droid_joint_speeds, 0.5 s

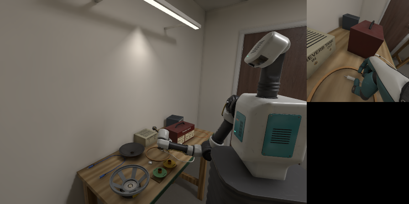R joints 14 11 84 -32 -100 123, 427 -435 39, 30 -20 -93, -55 -83 0, 10, tips 18 30 106, 18 64 108, 7 44 74, -10 40 66, -22 39 59. Torso joints 439. Base. Camera 326 591 646, 17 -96 -22, -98 -18 0

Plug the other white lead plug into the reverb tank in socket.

[0.00, 0.00, -0.22, 0.01, 0.25, 0.08, 0.90, 0.000, 0.000, 0.000, 0.000, 0.000, 0.000, 0.000, 0.000, 0.000, 0.000, 0.000, 0.000, 0.000, 0.000, 0.000, 0.000, 0.000, 0.000, 0.000]
